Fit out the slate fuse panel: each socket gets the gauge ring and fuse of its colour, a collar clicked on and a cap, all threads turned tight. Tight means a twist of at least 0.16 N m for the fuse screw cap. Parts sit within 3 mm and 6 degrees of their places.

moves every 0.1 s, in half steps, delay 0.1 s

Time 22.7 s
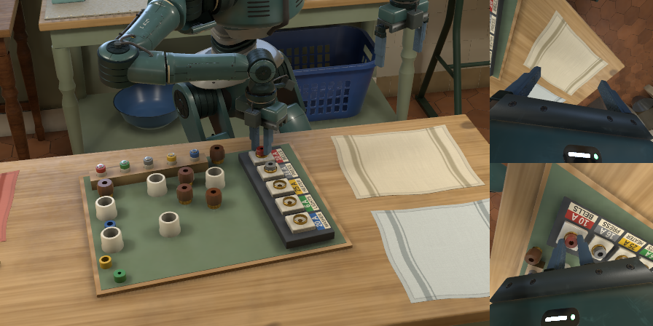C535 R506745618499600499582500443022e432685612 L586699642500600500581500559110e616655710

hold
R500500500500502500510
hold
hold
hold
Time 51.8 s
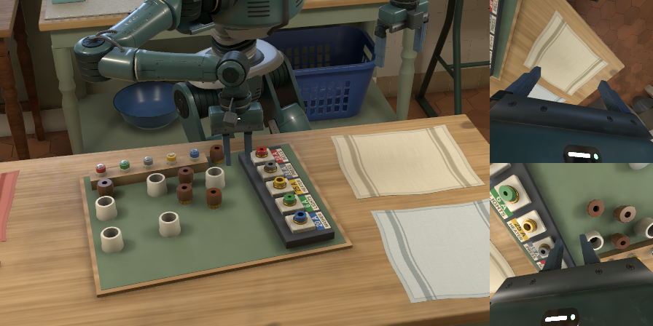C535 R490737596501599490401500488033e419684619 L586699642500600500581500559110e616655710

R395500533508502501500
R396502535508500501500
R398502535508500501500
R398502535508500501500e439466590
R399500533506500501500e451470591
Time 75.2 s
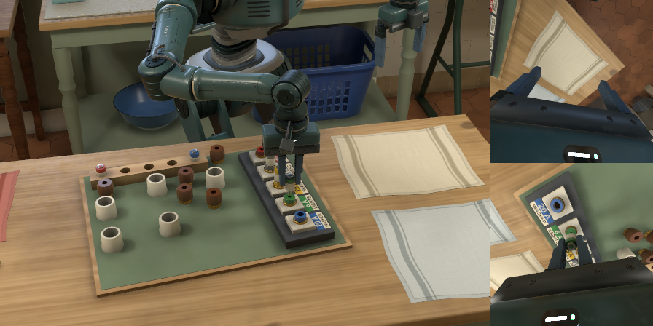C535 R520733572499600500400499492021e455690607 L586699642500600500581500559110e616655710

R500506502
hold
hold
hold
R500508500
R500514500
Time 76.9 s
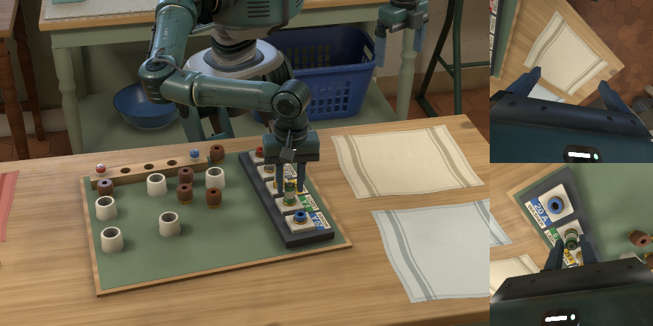C535 R520738572499600500400499492031e455692607 L586699642500600500581500559110e616655710

hold
hold
R500476500
R496454500
R479442507
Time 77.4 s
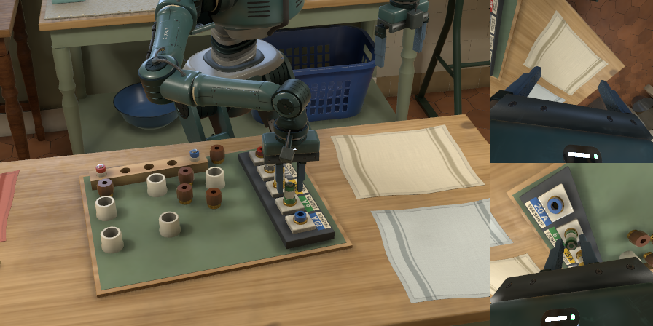C535 R520737572499600500400499492031e455691607 L586699642500600500581500559110e616655710

R455448514
R430470521
R413494527
R401508530
R399512533
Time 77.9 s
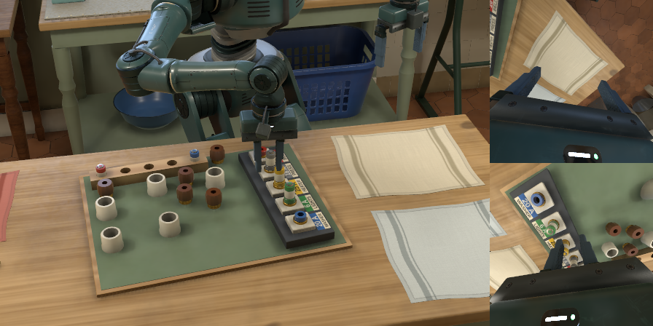C535 R506727576499600499400499492031e441688609 L586699642500600500581500559110e616655710

R395512533
R393512533502502500500
R393512533
R395512533
R395512531
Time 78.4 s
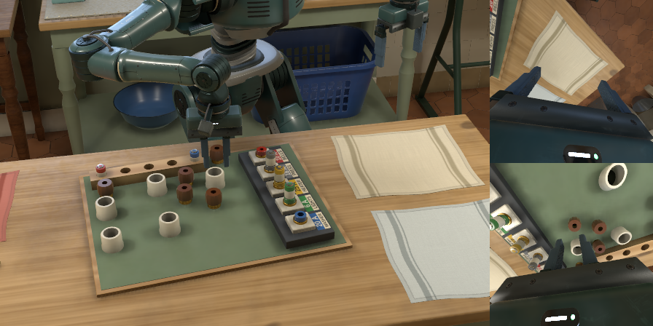C535 R476731586500600500400500493031e410682626 L586699642500600500581500559110e616655710

R395510531
R393510533
R391512534
R395512533e452456587
R393512531e460464586
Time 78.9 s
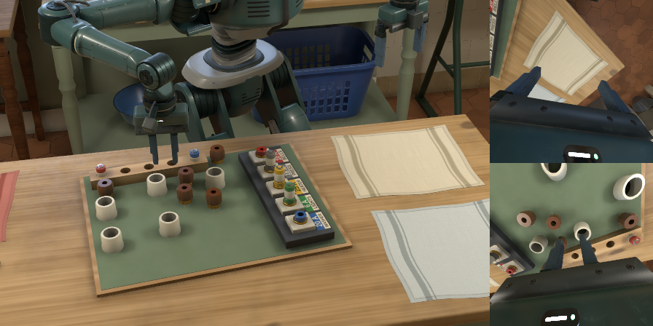C535 R451734594500600500400500493031e395672643 L586699642500600500581500559110e616655710

R395510531
R395510531
R407512530
R422512524
R442514517
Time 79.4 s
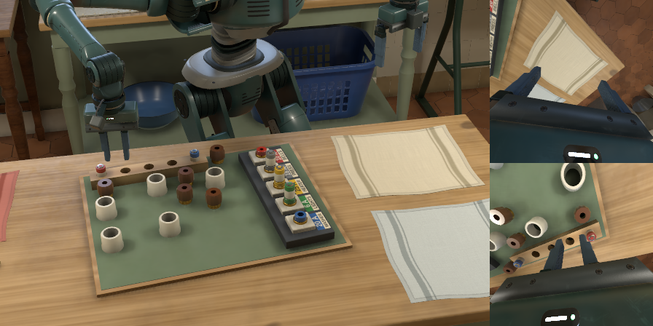C535 R424737603500600501400500493031e388663664 L586699642500600500581500559110e616655710

R459516513
R479512507
hold
hold
hold
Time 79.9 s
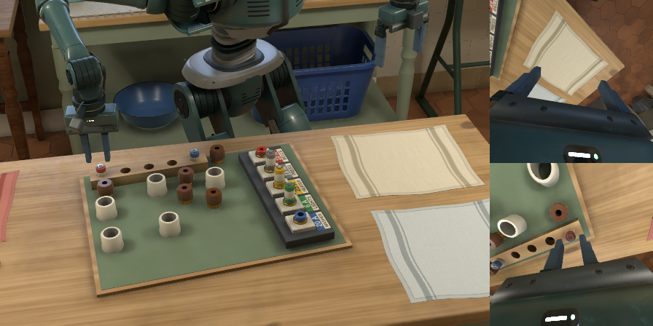C535 R415740605500600501400500493031e387661670 L586699642500600500581500559110e616655710

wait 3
R502518500498500500500e498508500
R504536501
R504540501
R500534500
R500520500
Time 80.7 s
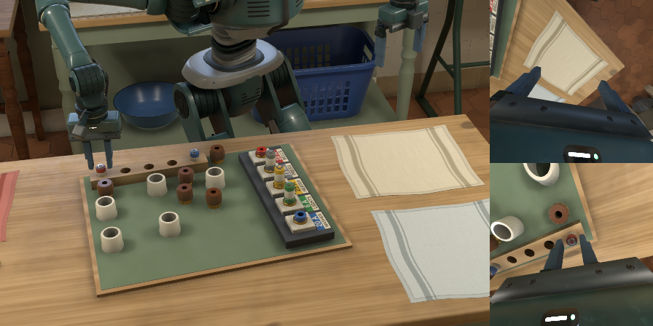C535 R416746606500600500400500493031e387662668 L586699642500600500581500559110e616655710

R500508500
hold
R500500500500500500480
hold
hold
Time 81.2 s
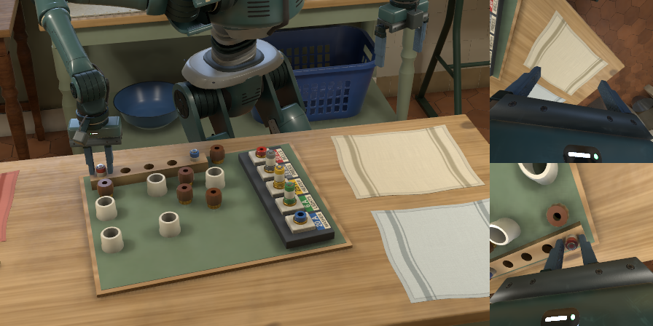C535 R416748605500600500400500493025e387662667 L586699642500600500581500559110e616655710

hold
hold
hold
R500476500
R500450500
R504426500
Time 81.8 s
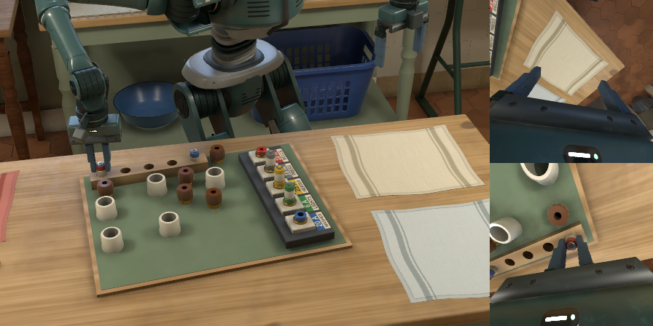C535 R416745605500600500400500493021e387662668 L586699642500600500581500559110e616655710

R512418501e498496518
R537432503e499500506
R565454508e501504488
R590480513e504508467
R602496513
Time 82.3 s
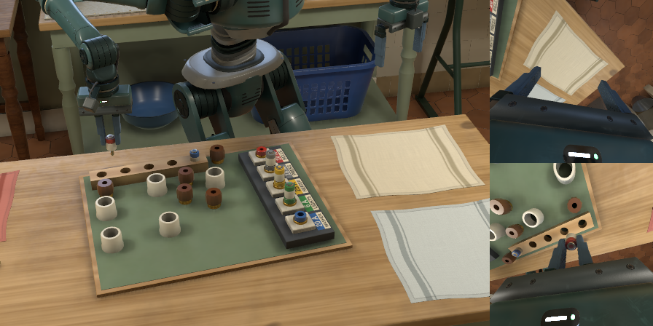C535 R425729607500600499400500493021e387661670 L586699642500600500581500559110e616655710

R609504515
R611504516
R611504516
R611504516
R611504516
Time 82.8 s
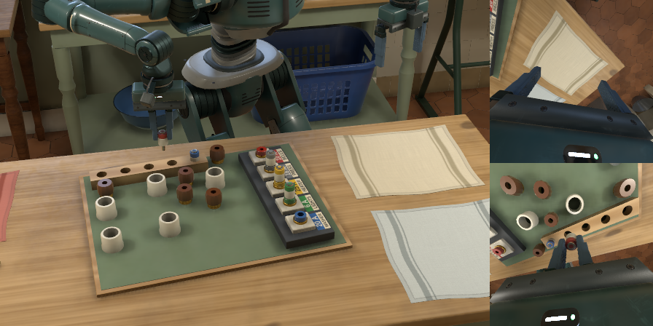C535 R457729611499600499400499493021e393669649 L586699642500600500581500559110e616655710

R611504516
R611504516
R611502516
R613502516500500498500e594554414
R607504515
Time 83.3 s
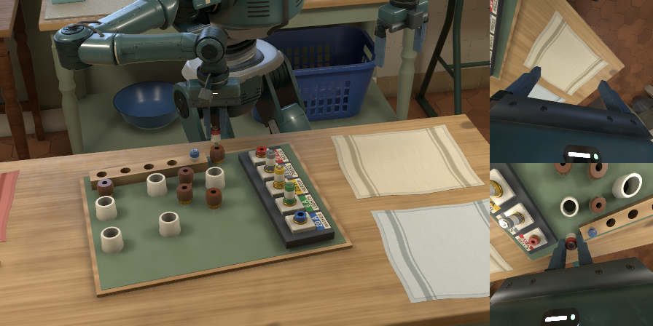C535 R483730615499600499400499493021e408682628 L586699642500600500581500559110e616655710

R596504514
R580504512
R560510509
R541514507
R521510503
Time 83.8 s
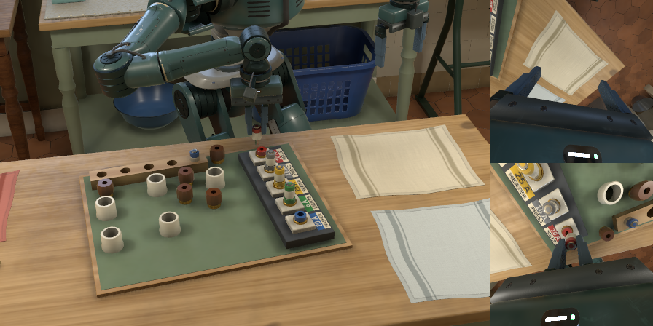C535 R504732617499600498400499493021e430691614 L586699642500600500581500559110e616655710

R508504501
hold
hold
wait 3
R498506500
R498512500
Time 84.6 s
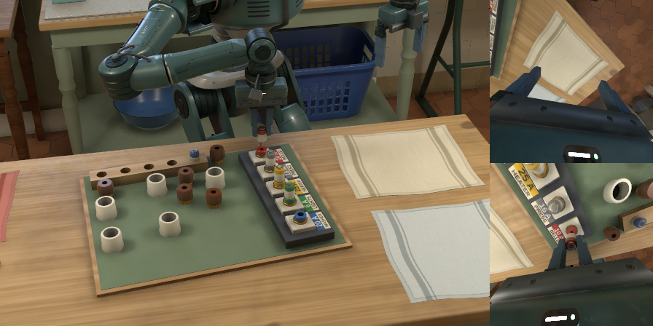C535 R506733618500600498400499493021e433692613 L586699642500600500581500559110e616655710

R500516500
R500512500
R500506500
R500502500
hold
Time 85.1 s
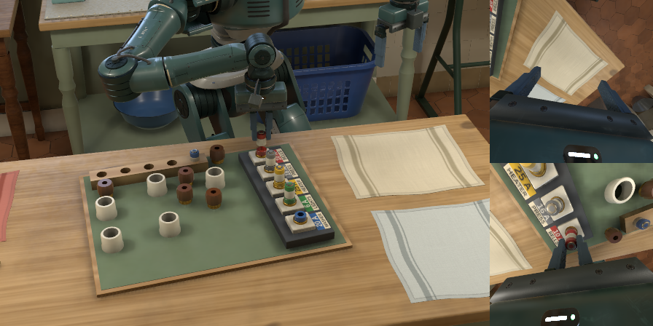C535 R506736618500600498400499493021e432693613 L586699642500600500581500559110e616655710

hold
R500506500
R500514502
R500518502
R500514502
R502508500
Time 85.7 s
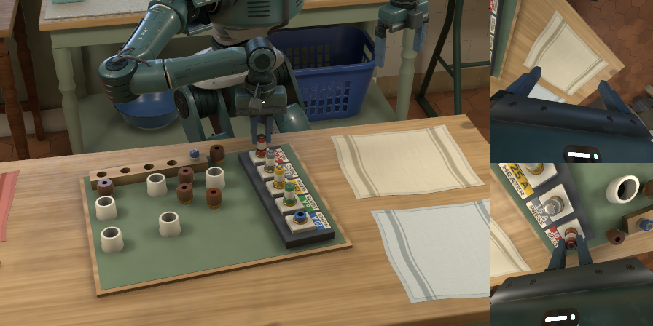C535 R506738618499600499400499493021e432694614 L586699642500600500581500559110e616655710

hold
hold
hold
R500500500500502500510
hold
hold
